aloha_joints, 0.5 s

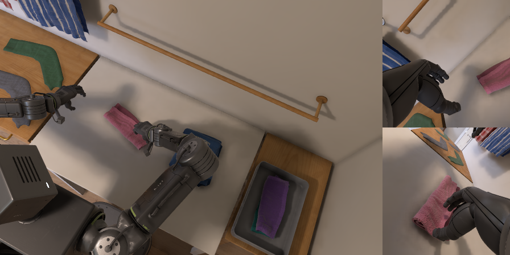R joints 104 21 -144 99 43 5 52, 479 -23 852, 3 10 -99, 27 96 10, 48, tips 13 9 105, 18 70 105, 4 70 106, -11 70 102, -24 72 92. L joints 45 78 -58 141 28 -63 68, 450 240 982, 26 -3 -97, -96 8 -26, 53, tips 13 -7 105, 18 -72 106, 3 -72 106, -11 -72 102, -22 -72 93. Torso joints 732. Base. Camera 94 -347 1999, 41 12 -90, 44 -90 8
[0.783, 1.356, -1.008, 2.465, 0.486, -1.105, 1.194, 0.65, 0.013, -0.007, 0.105, 0.018, -0.072, 0.106, 0.003, -0.072, 0.106, -0.011, -0.072, 0.102, -0.022, -0.072, 0.093, 1.813, 0.361, -2.521, 1.735, 0.742, 0.092, 0.901, 0.59, 0.013, 0.009, 0.105, 0.018, 0.070, 0.105, 0.004, 0.070, 0.106, -0.011, 0.070, 0.102, -0.024, 0.072, 0.092, 0.732, 0.000, 0.000, 0.000]

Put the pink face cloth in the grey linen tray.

[0.783, 1.356, -1.008, 2.464, 0.486, -1.105, 1.194, 0.66, 0.013, -0.007, 0.105, 0.018, -0.071, 0.106, 0.003, -0.072, 0.106, -0.011, -0.072, 0.102, -0.023, -0.075, 0.091, 1.752, 0.373, -2.497, 1.711, 0.724, 0.077, 0.874, 0.60, 0.013, 0.009, 0.105, 0.018, 0.070, 0.105, 0.004, 0.069, 0.106, -0.011, 0.069, 0.102, -0.023, 0.071, 0.092, 0.732, 0.000, 0.000, 0.000]
